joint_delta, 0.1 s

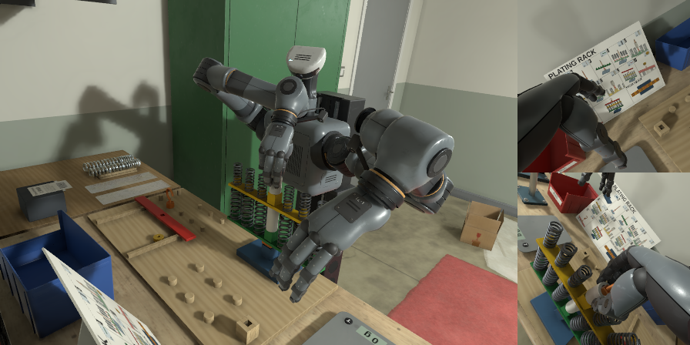R joints 124 25 -74 108 86 -76 85, 378 239 1159, 2 -2 -100, 86 50 1, 21, tips 17 25 123, 25 64 124, 6 62 125, -14 43 56. L joints 36 88 -1 78 98 -85 6, 560 532 1173, 0 -26 -97, -100 1 0, 96, tips 17 13 122, 29 -106 123, 6 -107 125, -18 -107 121. Torso joints 618. Camera 898 808 1486, -59 -72 -38, -79 61 6

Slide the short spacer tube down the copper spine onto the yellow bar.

R500500500499500500500502t500499500i500501500m500501500r500500500 L501500499499500500500500
